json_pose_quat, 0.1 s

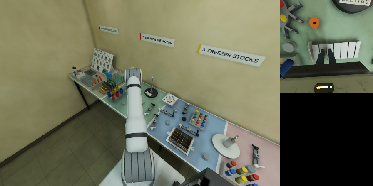R 539 -486 823, 0 0 -100, -100 -3 0, 12. Base. Camera -22 86 1581, 48 -57 -67, -76 -64 0
{"arm": {"position": [0.539, -0.486, 0.823], "rotation": [0.001, -0.717, 0.697, 0.001], "gripper": 0.012}, "base": [0.000, 0.000, 0.000]}

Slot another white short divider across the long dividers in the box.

{"arm": {"position": [0.538, -0.485, 0.823], "gripper": 0.000}}
